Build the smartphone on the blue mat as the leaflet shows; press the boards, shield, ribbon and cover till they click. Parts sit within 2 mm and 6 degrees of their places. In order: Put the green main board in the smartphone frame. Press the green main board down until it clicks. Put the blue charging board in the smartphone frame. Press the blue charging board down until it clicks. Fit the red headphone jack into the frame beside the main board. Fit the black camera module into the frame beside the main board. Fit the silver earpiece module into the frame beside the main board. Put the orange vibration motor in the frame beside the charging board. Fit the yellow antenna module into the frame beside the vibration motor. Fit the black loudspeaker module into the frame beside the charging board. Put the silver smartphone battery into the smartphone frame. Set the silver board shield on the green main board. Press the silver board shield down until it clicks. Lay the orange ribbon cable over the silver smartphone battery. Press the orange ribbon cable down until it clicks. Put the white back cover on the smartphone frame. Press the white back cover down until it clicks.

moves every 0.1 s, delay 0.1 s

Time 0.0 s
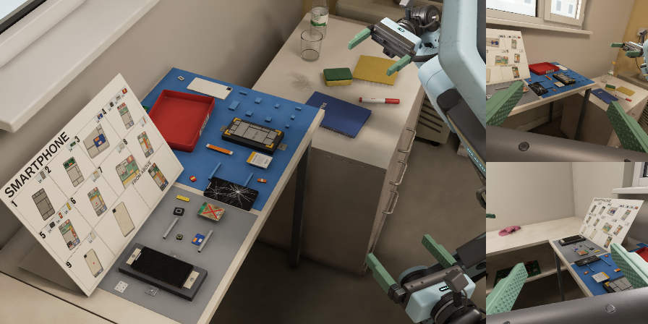C545 R574704539428508432431486571110e654763553 L565709402459507591591508540110e634765338

hold
B501499504
B503497516
B505494532
B507492547
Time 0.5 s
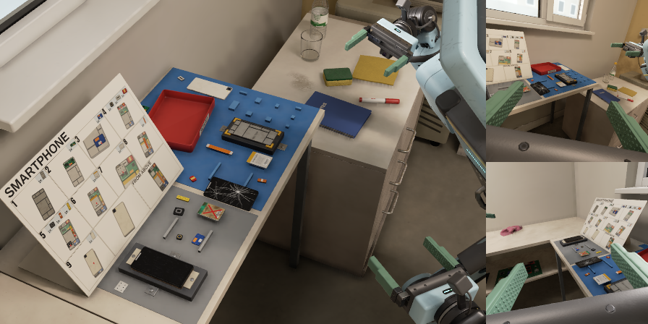C545 R571704537430508429429485569110e652763553 L566709399456507590590509543110e636765338

B510490559
B512488567
B512487571
B512488571
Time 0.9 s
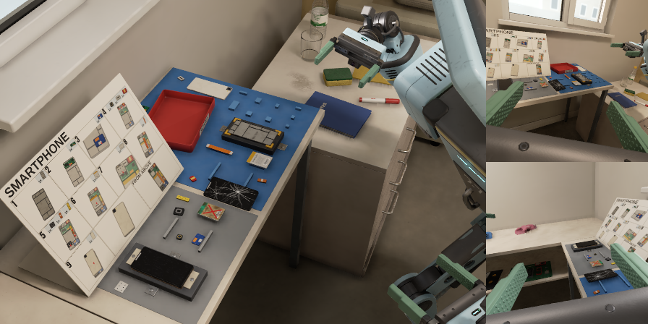C545 R551704523443508418418485555110e630763554 L571709386441507580581508558110e650765338

B511489567
B510490559
B508491549
B506494534
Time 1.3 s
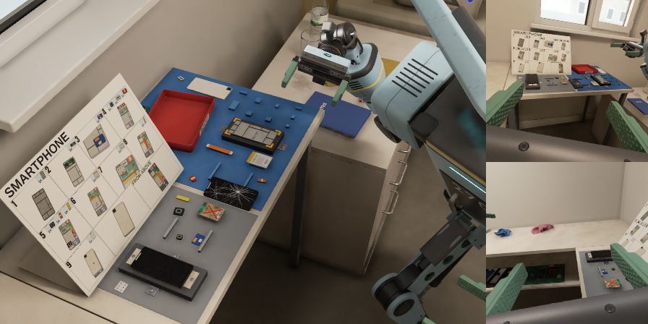C545 R534704504460508409409486538110e604763549 L579709374427507568568508573110e666765342

B503497518
hold
hold
hold
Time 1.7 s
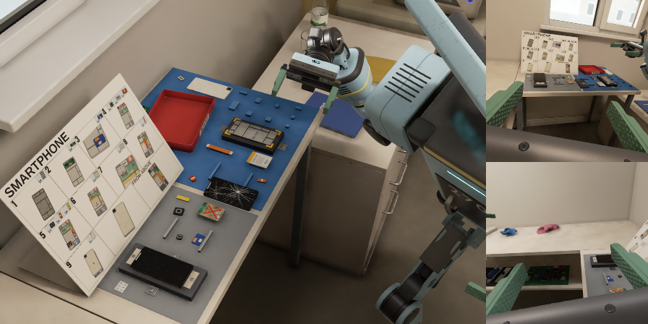C545 R530704499465508407407486534110e595763546 L582709371424507564564508576110e672765344

hold
hold
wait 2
R499501501500501499500
R498502504501502497500
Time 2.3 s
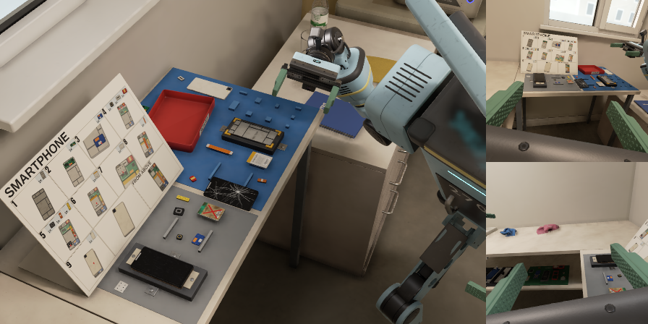C545 R530704499464508407407486534110e596763546 L582709371424507564565508576110e671765344

R496503509503504495500
R494505514504507492500
R492507519505510489500
R491507523506512487500
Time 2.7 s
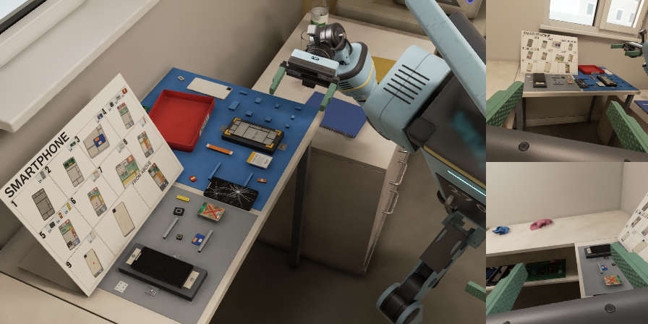C545 R528706504458515410409493541110e598760549 L582709371424507564565508576110e671765344

R490507527507514485500
R490506531508516484500
R490503535508518484500e518465522
R490500537508520485500e518460522
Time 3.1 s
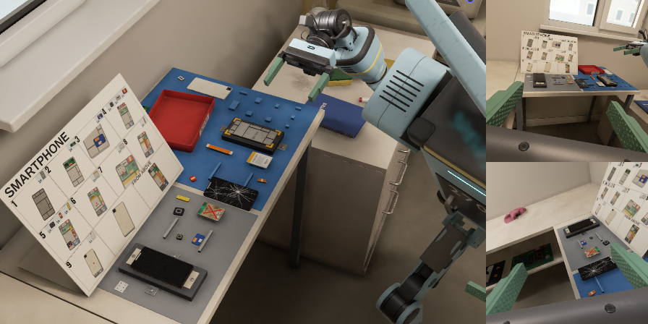C545 R524709516446535424420506560110e604750557 L582709371424507564565508576110e671765344

R491497538509521486500
R492493538509521487500
R492489536508521489500
R492485534508521490500e508457514
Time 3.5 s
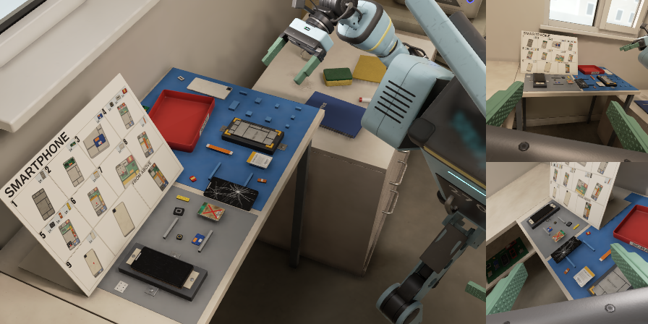C545 R520706532435556448444511582110e610733566 L582709371424507564565508576110e671765344

R492483531507520492500e506456512
R492481527507519495500e504460509 Le500500500
R493480523506517496500e501465507
R494481519505515497500e501467504
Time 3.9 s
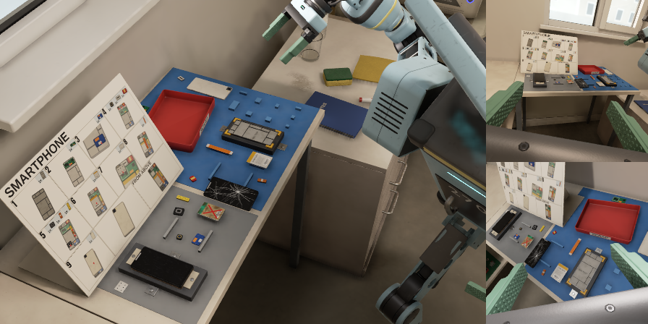C545 R516698544430567475471507596110e612715571 L582708371424507564565509576110e671765343

R494483515504512499500 Le500501500
R494484511504510500500
R495487508503508500500
R497493504502505500500
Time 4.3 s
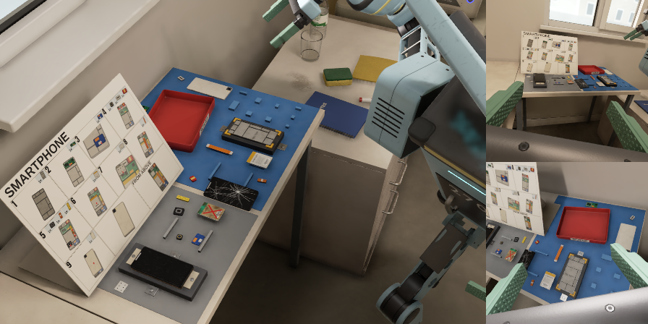C545 R513691550429569491488501599110e612702572 L582709371424507564564508576110e671765344

R499496502
R500499501
hold
hold
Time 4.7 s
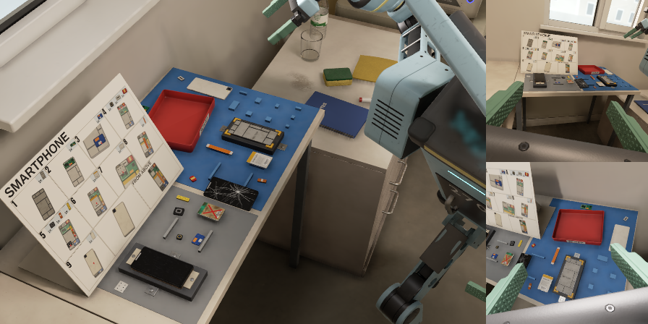C545 R513690551428569494491500600110e612699572 L582709371424507564565508576110e672765344

R490507502500501500460e490508503
R479514504500502499460e479511505
R468522506500504499460e473511505
R462526507500506499468e468515505
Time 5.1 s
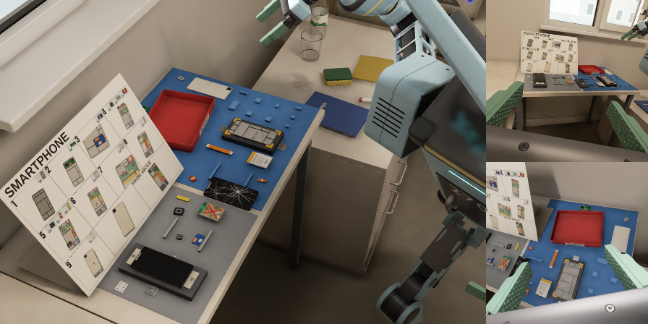C545 R507694552429570495494500600089e607702573 L582709371424507564564508576110e672765344

R459528508501507499500e467511504 Le500500500
R456529509501507499500
R456530509500507499500
R457529509500507499500
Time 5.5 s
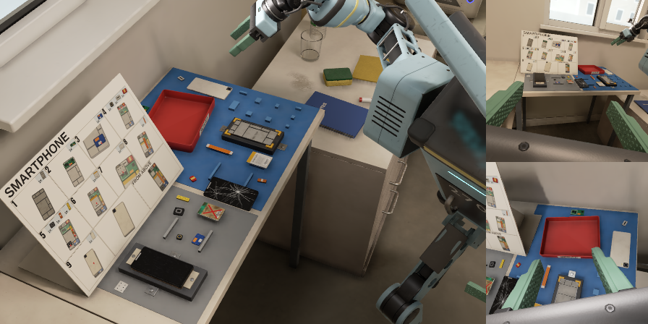C545 R489706556430571502504500600064e594705575 L582709371424507564565508576110e671765344

R457531509500507499500e466508498 Le500499500
R456531509500507499500e463509497
R455530509500507499500
R456529509501507499500
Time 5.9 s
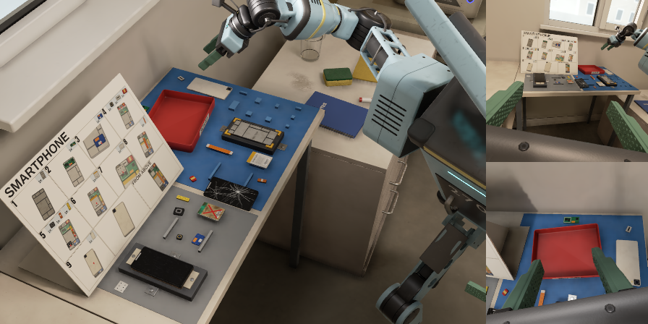C545 R470719559432573509514500599064e580707574 L582709371424507564564508576110e671765343

R457529509500507500500
R456530510500507500500
R456530510500507499500
R456530510500507499500
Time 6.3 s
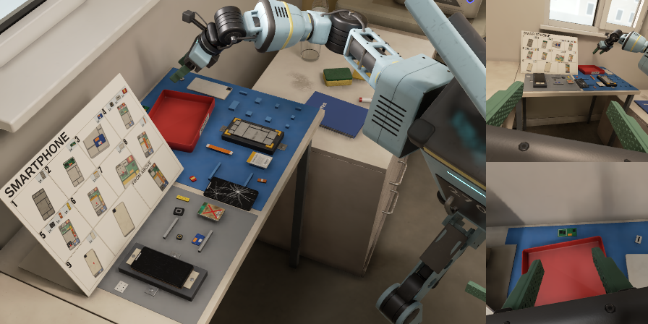C545 R451732563434573516524500597064e565706571 L582709371424507564564508576110e671765343

R456530510500507499500
R456529510500507499500
R458530509500507499500
R463532508500507500500
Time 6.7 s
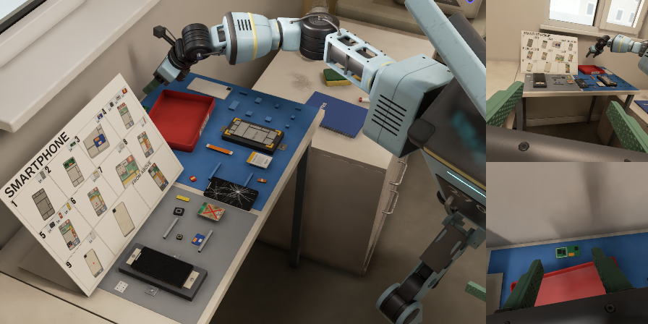C545 R432745567438575522533500594064e546704563 L582709371424507564564508576110e671765343

R474531507500506500500
R484529505500505500500
R493525503
R498519501500502500500
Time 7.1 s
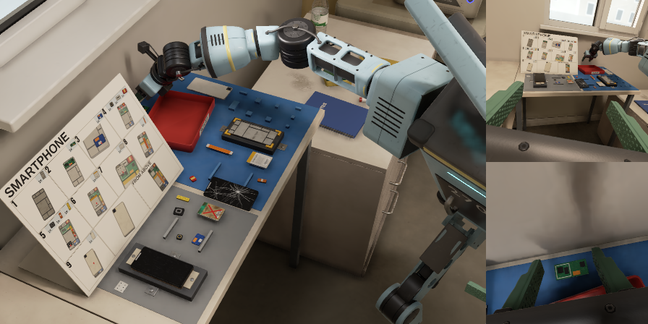C545 R422758569440576527541500591064e532702552 L582709371424507564564508576110e671765343

R500510501
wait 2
R500500499
R500501499
R499506499500499500500
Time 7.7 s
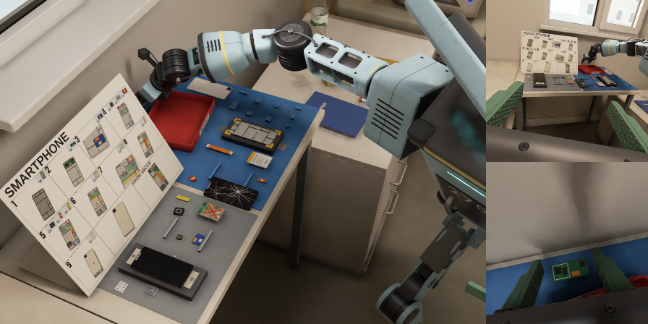C545 R422762569441576528542500591064e530702550 L582709371424507564565508576110e671765343

R499512499
R499515499500498500500
R500515499500498500500e495499496
R500512500e496498496
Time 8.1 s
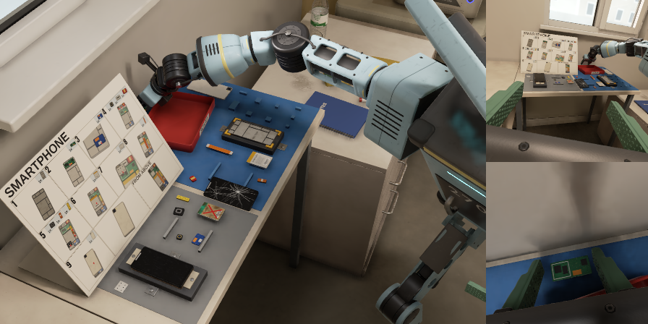C545 R422766569440576527540500591064e529703549 L582709371424507564565508576110e671765343

R500508500e496499496
R500505500
hold
hold
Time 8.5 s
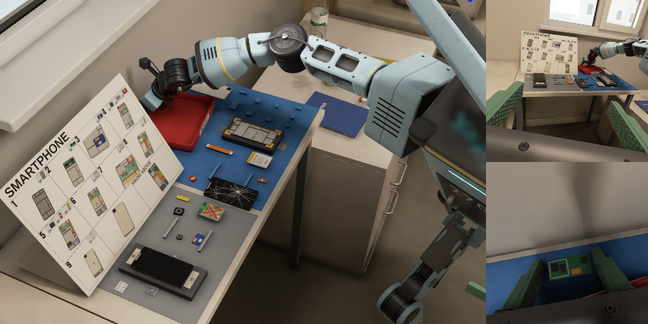C545 R422769569439575526540500592064e528702547 L582709371424507564565508576110e672765344

R500501500
R500500500
hold
hold
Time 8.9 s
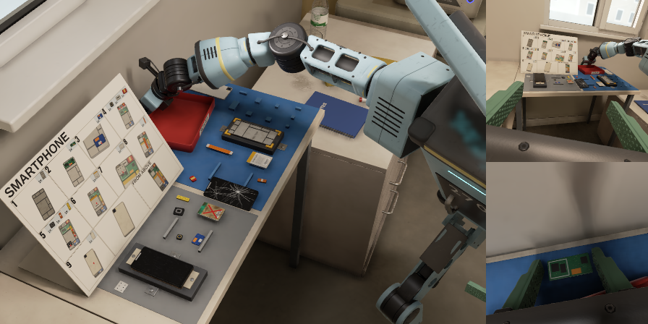C545 R422769569440576526540500592064e528702548 L582709371424507564565508576110e672765344

hold
R500500501500500500490
hold
hold
hold
